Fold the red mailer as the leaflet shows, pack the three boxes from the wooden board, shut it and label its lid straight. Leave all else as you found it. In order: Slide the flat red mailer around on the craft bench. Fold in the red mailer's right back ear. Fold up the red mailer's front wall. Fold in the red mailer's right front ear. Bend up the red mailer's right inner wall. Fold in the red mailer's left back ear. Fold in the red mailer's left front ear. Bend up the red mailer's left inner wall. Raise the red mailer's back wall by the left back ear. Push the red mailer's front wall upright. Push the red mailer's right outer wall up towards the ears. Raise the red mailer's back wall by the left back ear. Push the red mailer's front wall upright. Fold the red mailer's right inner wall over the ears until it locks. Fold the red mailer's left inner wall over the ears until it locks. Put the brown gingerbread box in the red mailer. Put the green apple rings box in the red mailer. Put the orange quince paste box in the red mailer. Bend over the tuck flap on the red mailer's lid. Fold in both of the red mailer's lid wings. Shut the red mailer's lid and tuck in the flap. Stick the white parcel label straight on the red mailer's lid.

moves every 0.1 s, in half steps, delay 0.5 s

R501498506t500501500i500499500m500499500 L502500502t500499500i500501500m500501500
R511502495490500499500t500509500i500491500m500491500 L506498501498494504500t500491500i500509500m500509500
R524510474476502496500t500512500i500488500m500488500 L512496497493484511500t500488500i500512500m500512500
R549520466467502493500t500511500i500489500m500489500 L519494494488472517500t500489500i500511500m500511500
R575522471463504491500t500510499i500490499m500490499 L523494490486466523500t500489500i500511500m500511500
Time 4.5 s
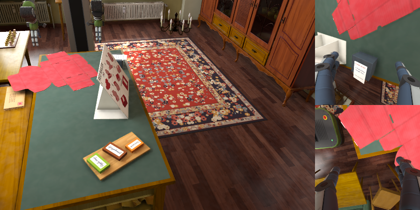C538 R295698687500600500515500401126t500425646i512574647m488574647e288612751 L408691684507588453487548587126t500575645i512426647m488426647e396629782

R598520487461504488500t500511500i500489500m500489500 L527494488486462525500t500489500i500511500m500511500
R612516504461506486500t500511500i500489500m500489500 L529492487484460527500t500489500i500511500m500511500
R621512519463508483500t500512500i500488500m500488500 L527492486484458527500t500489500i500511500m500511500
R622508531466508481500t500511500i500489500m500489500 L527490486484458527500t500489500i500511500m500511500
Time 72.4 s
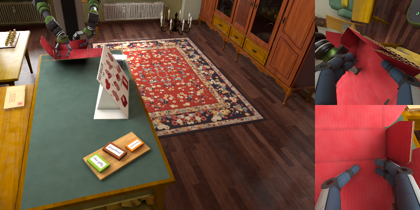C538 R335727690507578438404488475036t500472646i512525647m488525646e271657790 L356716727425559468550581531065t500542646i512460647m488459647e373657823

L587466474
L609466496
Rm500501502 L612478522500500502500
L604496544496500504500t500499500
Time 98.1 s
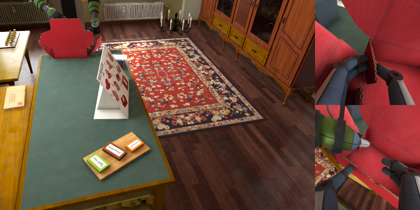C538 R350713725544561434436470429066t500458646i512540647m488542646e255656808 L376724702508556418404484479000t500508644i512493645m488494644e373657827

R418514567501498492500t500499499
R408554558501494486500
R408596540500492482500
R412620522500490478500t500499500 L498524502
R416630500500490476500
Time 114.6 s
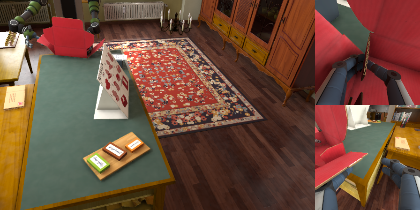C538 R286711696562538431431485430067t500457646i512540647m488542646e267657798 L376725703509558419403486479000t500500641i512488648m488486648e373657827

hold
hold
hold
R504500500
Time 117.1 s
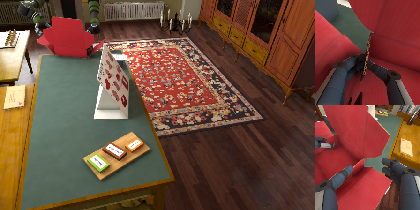C538 R308692707552556435434479428066t500458645i512540647m488542646e267655815 L376725703509558419403486479000t500500641i512488648m488486649e373657827

R600554593499512508500 L500504498525510494500
R595568585497516508500 L500506502518506496500
R590578570497518508500
R586584552497518506500 Lt500482489
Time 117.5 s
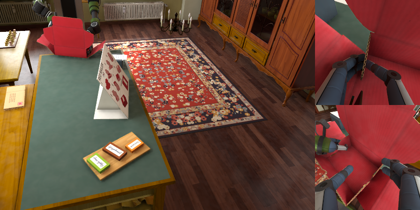C538 R329695722546560434431477431066t500458645i512540647m488542646e253653823 L376725702507563422402489482000t500500640i512488648m488486649e373657826

R577580533497516506500
R554558519500512504500
R531532511
Rt500499500
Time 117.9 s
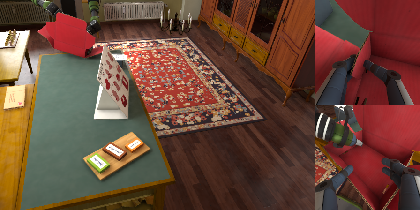C538 R342703733538561431428473436066t500458645i512540647m488542646e244652818 L376725702506569428401494485000t500498639i512489648m488487649e373657824

hold
hold
Lt500483490m500532483
hold
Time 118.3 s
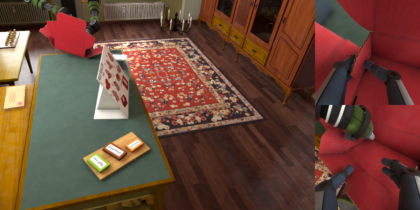C538 R353714738530561427423470443065t500458645i512540647m488542646e246655806 L376725702506570429401494485000t500498639i512489648m488486649e373657823

hold
R498500502
Rt500498500
R498500504
hold
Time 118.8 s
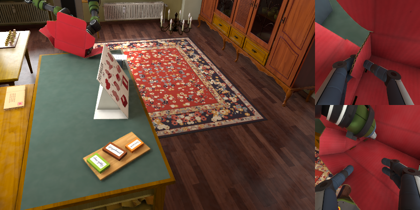C538 R354715739530562427423471444065t500458645i512540647m488542646e248655805 L376725702506570429401494486000t500498639i512489648m488486649e373657823

hold
hold
R495486484t500504500i500496500m500496500
R491474467502502500500t500512500i500488500m500488500
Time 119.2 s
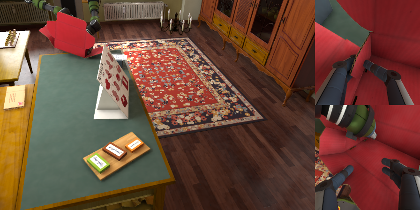C538 R354715739530562427423471444066t500458645i512540647m488542646e248655805 L376725702506570429401494486000t500498639i512489648m488486649e373657823

R485468448506512499500i500488500m500488500
R482474438512522497500t500512500i500489500m500488500
R478484434516534495500t500508498i500494499m500494499
R476494434520540496500t500519494i500485496m500485496
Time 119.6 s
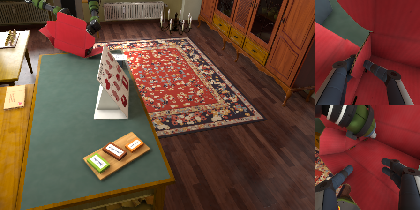C538 R353715739530562427423471444066t500458645i512540647m488541646e247655805 L376725702506570429401494486000t500498639i512489648m488487649e373657823

R476498434523542494500t500503500i500497500m500498500 Lt500484491i500529484m500532482
R474502433525544494500t500510498i500491499m500492499
R474502431525544494500t500492503i500506502m500505502
R474506433522542496500i500505501
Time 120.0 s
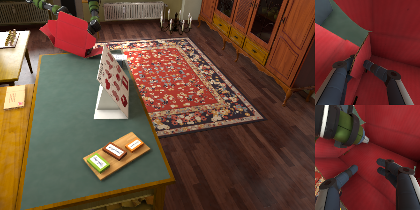C538 R351711730524565428418474449039t500472645i512527647m488528646e251655806 L376725702506570429401494485000t500498639i512488648m488487649e373657823

R475518440518534496500
R475534447512524497500
R479544462
R486544475
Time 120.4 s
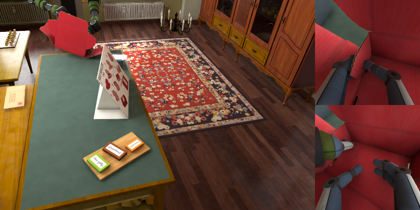C538 R346711720510574433407483467023t500481643i512520645m488521645e257657804 L376725702506570429401494485000t500498639i512488648m488487649e373657823

R493542487
R497540494 L500508502504500500500
R500538496
R502538498
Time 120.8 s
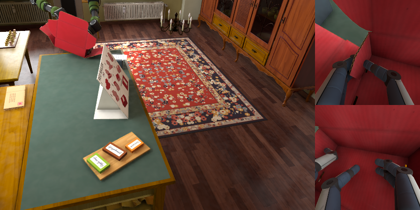C538 R343714712502579439403487480035t500473645i512526646m488526646e261657801 L376725702506570429401494485000t500498639i512488648m488487649e373657824

R504538498 Lt500483491i500526485m500534481
R504536500
R502526500
Li500524486m500535480
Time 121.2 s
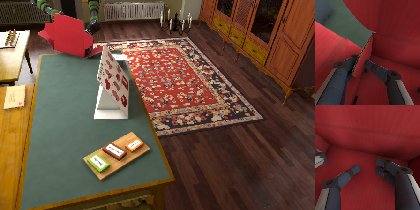C538 R342722709501579439403487481035t500473645i512526646m488526646e264657799 L376725702507570429401495486000t500499640i512490648m488486649e373657823

hold
hold
hold
R500504496502498502500 L504510500t500486493i500520489m500532482
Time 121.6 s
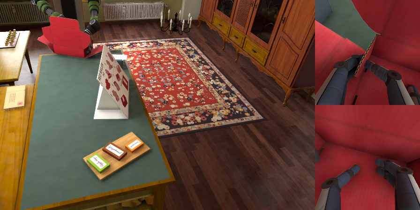C538 R342727709501579439403487481036t500473645i512526646m488526646e265657798 L376725702507570429401495486000t500500640i512492647m488485649e373657824

R501504488502496502500t500499501 L504510498502496504500t500488495i500517491m500529484
R504504476502494502500 L506510497502494504500t500490497i500515492m500528486
R505504466500492500500 L509510493502492504500t500492498i500514493m500526487
R506504460500490500500t500498501 L509510493504492504500t500492498i500513494
R506504458500488500500 L509510491504490502500t500493498i500513494m500525488
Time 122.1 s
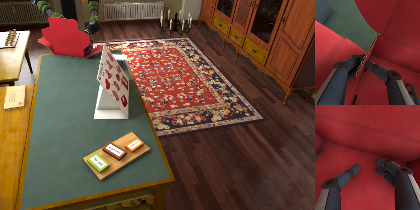C538 R342727709502579439403487481035t500473645i512526646m488526646e265657798 L376725702507570429401496486000t500500640i512492647m488485649e373657824

R506504456500488502500t500497501 L507510493504490502500i500513494m500524488
R508504457500488502500t500496501 L505510492502490502500t500493498i500512494
R508504457500488502500 L505508492502492502500
R508504457500488502500 L503508492502492502500m500522489
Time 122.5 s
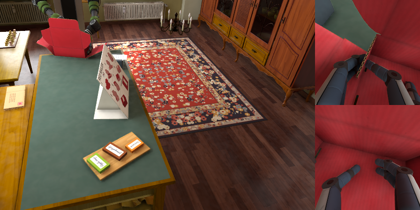C538 R343727705504579439403487477034t500475645i512526646m488526646e267657795 L377725701509570429402495483000t500501641i512491648m488486649e373657823

R508504457500490502500t500496501 L503508492502492502500
R508504459500490502500t500496501 L501508494502492502500i500512495m500520490
R507504465500490500500 L498508496502492502500
R505506472t500495501 L498506498
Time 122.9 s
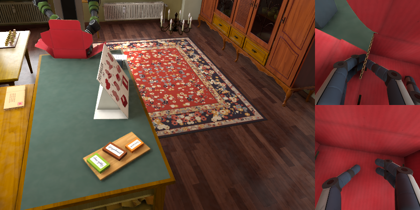C538 R344727699507579439405487472034t500474645i512526646m488526646e270657792 L378725700511570430402495479000t500502642i512490648m488487649e374657823

R504512482 L498506498502496500500
R501518490500498502500 Lt500490495m500518492
R500526496
R498532500
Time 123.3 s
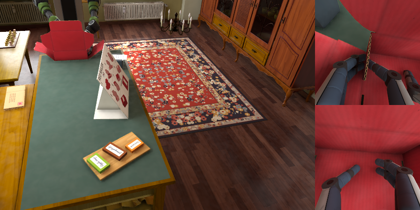C538 R346727693511579440407487466035t500474645i512526646m488526646e273657787 L379725699514570430403494474000t500503643i512490648m488488648e374657822

R496532502
Lt500488494i500512495m500517492
R494532503t500494502m500498501
hold
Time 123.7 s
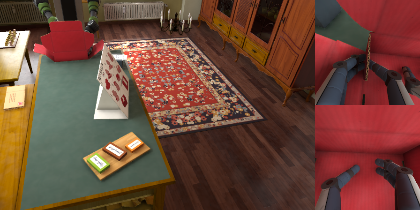C538 R347727689513579440408488464036t500473645i512526646m488527646e275656784 L378725698516571431404494472000t500504643i512489648m488489648e374657821

Rt500499501i500498500m500499501
Rt500504500i500496499m500496500
Rt500506499i500494499m500495500 L500502498500500500500
Rt500506499m500494499
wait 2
Li500511496m500516493
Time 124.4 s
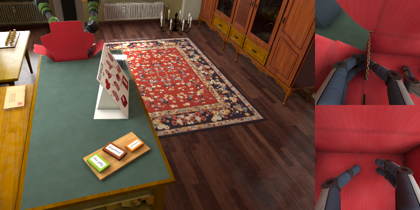C538 R347728689513578439408488464035t500474645i512526646m488528646e276656783 L378725698516570431404495472000t500504643i512489648m488489648e374657821

L500502498
hold
Lt500487493
L498502498500500500500
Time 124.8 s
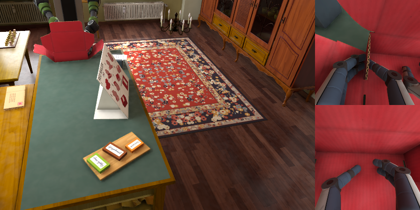C538 R347728689513578439408487464031t500476644i512520646m488529645e276656783 L379725698516570431404495472000t500504643i512489648m488489648e374657821

Lt500490495i500508497m500512495
Rt500503500i500501500m500494500 Lt500497499i500503499m500504499
Rt500502500i500502500m500495500 Lt500501500i500499500m500499500
Rt500501501m500495501 Lt500503500i500498500m500498500
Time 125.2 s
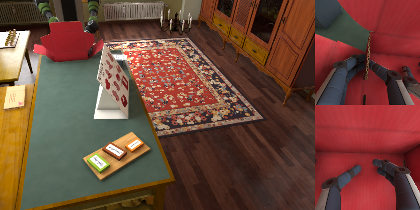C538 R347728689513578439408487464031t500476644i512520646m488529645e276656783 L379725698516570431404495472000t500504643i512489648m488489648e374657821

L500504498t500504500i500497499m500497499
Rt500502500 Lt500504500i500496499m500496499
Rt500503500m500494500 Lt500514501i500490499m500489499
Rm500495500 Lt500522502i500484499m500479499
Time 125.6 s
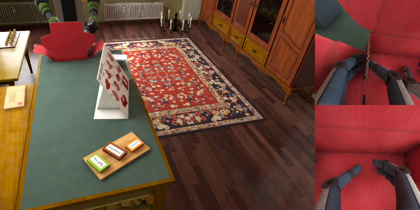C538 R347728689513578439408487464031t500476644i512521646m488529645e276656783 L378725698516570430404495472000t500504643i512488649m488487648e374657821

Rt500502500 Lt500521501i500485499m500476498
Lt500513501m500477499
Lm500483499
Rt500504500i500499500m500494500 Lm500488500
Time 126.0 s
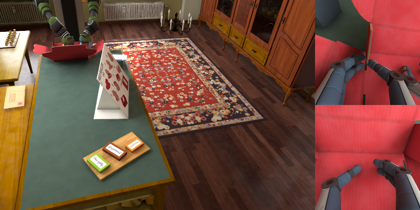C538 R347728689513578439408487464032t500476644i512522646m488529645e276656783 L378725698516570431404495472007t500509644i512485648m488486647e374657821

Rt500505500i500498500m500493500 Lt500501500m500493500
Lt500501500m500497501
L500500498m500501501
Rt500501501i500501500m500494501 L500490498502500502500m500503501
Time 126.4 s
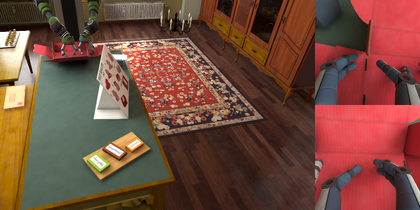C538 R347728689513578439408487464032t500476644i512522646m488529645e276656783 L378725698516570431404495472048t500531645i512469647m488463645e374657821

Rt500499501i500502500m500495501 L500476498504500502500m500505501
Rt500498501i500503500m500496501 L501464494508500505500m500506501
Rt500497501i500503501m500497501 L501458490514500505500m500507501
L503458484524500506500m500506501
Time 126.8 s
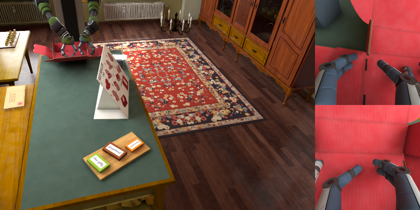C538 R347728689513578439408487464029t500478643i512520646m488528645e276656783 L378725698516570431404495472051t500532645i512469647m488458645e374657821

Rm500498501 L506462480535500509500
Rt500497502i500501500 L508468477543500512500m500503500
L510472477547500512500
L508474477549498513500
